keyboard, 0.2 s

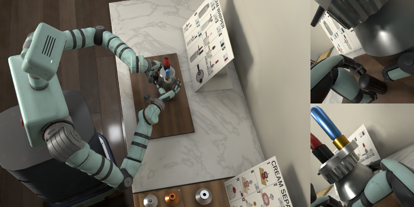R 20 1335 847, -7 9 99, 100 0 7, 81, tips 13 -11 103, 17 89 104, 4 90 105. L -36 1390 922, 0 100 0, -66 0 -75, 44, tips 13 -11 105, 20 -67 105, 5 -68 105. Base. Camera 1469, -2 88 48, 100 3 0

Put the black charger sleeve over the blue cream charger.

R> x5 thumb 0 10 1 index 0 -10 0 middle 0 -5 0 L> x7 thumb 0 -5 0 index 0 5 0 middle 0 5 0
